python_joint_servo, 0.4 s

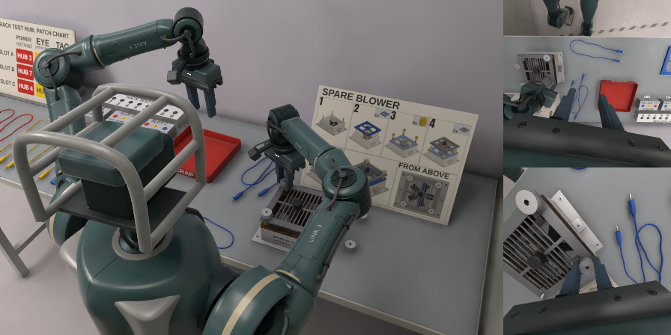R joints 98 -1 -99 63 -78 86 -104, 508 56 106, -1 1 -100, 23 97 0, 24. L joints 147 41 -117 95 -48 100 -132, 397 209 354, 1 -1 -100, 0 100 -1, 42. Torso joints 365. Base. Camera -224 -486 968, 56 50 -66, 62 -78 -7
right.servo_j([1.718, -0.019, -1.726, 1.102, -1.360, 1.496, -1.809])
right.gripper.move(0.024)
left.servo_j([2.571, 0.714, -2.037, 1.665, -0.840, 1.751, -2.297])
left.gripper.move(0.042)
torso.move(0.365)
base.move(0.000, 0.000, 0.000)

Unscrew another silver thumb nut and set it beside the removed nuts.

right.servo_j([1.697, -0.011, -1.686, 1.109, -1.400, 1.511, -2.479])
right.gripper.move(0.035)
